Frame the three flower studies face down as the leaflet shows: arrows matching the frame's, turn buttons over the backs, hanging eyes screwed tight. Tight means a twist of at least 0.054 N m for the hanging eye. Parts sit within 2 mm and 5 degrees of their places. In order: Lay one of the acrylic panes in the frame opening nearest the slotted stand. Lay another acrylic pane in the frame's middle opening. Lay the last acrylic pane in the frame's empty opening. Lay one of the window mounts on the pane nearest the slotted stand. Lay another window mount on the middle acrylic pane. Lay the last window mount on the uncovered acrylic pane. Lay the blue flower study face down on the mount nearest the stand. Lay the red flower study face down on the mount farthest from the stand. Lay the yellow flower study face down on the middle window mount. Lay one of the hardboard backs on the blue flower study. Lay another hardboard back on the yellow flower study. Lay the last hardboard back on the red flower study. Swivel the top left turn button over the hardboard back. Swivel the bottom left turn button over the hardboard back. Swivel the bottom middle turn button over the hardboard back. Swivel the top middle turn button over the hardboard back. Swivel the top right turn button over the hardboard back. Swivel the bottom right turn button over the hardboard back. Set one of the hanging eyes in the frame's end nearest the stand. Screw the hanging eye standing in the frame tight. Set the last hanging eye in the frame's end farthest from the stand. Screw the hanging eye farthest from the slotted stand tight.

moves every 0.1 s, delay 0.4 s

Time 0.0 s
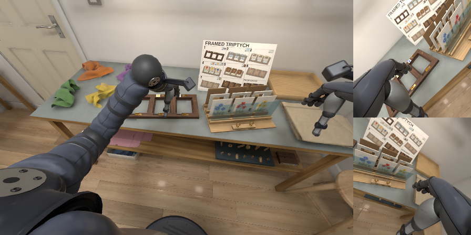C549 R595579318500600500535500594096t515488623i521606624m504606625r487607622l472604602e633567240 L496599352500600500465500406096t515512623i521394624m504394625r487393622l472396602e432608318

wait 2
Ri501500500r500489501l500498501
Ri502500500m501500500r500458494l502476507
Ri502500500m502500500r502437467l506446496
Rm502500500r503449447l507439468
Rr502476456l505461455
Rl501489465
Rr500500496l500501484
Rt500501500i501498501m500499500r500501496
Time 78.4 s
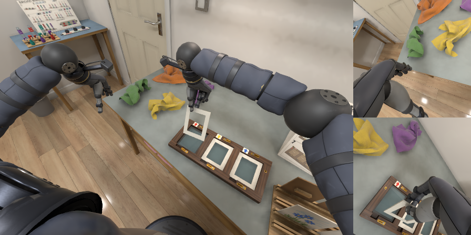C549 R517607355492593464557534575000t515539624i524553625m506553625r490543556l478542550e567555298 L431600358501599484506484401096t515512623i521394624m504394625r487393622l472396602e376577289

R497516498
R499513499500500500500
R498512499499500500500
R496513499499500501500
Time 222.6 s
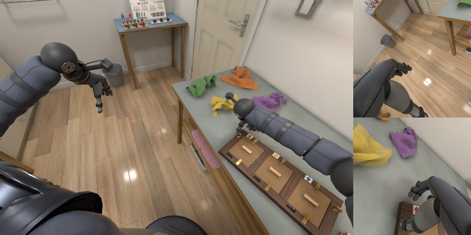C549 R585644357500600500591500541050t515508625i523572626m506572626r490541566l479540560e602586277 L431600358501599484506484401096t515512623i521394624m504394625r487393622l472396602e377577289

R481467488t500505499m500503500r500500501
R475470485500500500500t500506500
R472472483e497489506
R476477486
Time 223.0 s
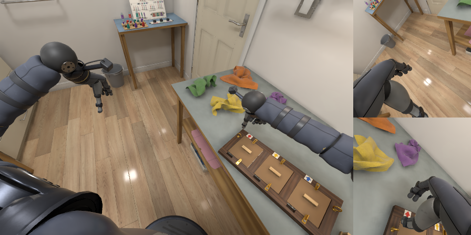C549 R584632356500600500586500552044t515514625i523573625m506572625r490540566l478539560e607580275 L431599358501599484506484401096t515512623i521394624m504394625r487393622l472396602e376577290

R484485491
R492493495
hold
hold
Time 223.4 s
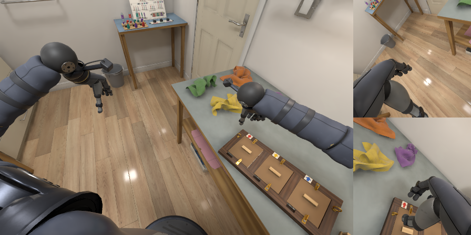C549 R574619350500600501586499552040t515519624i523574626m506574625r490540566l478539560e607576277 L431600358501599484506484401096t515512623i521394624m504394625r487393622l472396602e376577290

hold
hold
hold
hold
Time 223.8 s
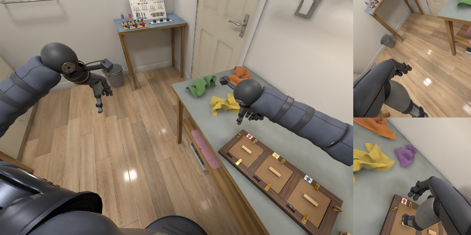C549 R570617348500600500586500552040t515519625i523574626m506574625r490540566l478539560e606575278 L431600358501599484506484401096t515512623i521394624m504394625r487393622l472396602e376577289

hold
hold
hold
hold
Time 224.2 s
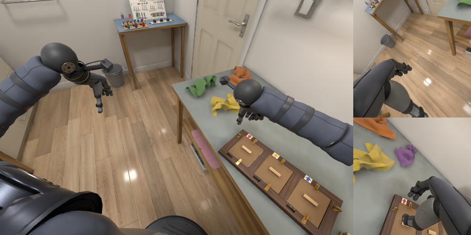C549 R571617348500600500586500552040t515519625i523574626m506574625r490540566l478539560e606575278 L431600358501599484506484401096t515512623i521394624m504394625r487393622l472396602e376577289

hold
hold
hold
hold
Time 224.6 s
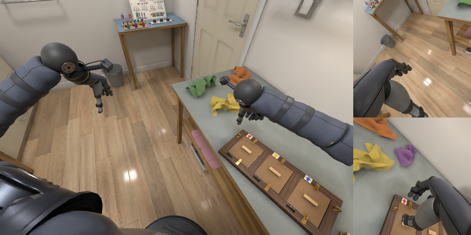C549 R571617348500600500586500552040t515519625i523574626m506574625r490540566l478539560e606575278 L431600358501599484506484401096t515512623i521394624m504394625r487393622l472396602e376577289

done
